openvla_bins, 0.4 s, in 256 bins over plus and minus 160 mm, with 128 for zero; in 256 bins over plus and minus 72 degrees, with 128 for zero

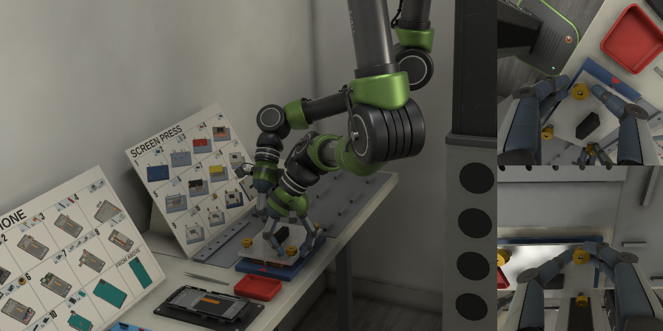R 52 130 1704, 9 93 36, 41 -36 84, 14, tips 0 -18 144, 12 12 145, -12 16 146. L 96 187 1546, 10 93 36, -100 9 4, 33, tips 0 26 145, 12 -24 147, -12 -25 146. Base. Camera 1599, -8 -93 -36

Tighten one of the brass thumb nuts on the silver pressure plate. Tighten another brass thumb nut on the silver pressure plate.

128 128 128 128 128 128 0 128 128 129 128 128 128 128 127 128 128 128 128 125 101 118 67 128 128 128 128 128 128 128 128 128 128 128 128
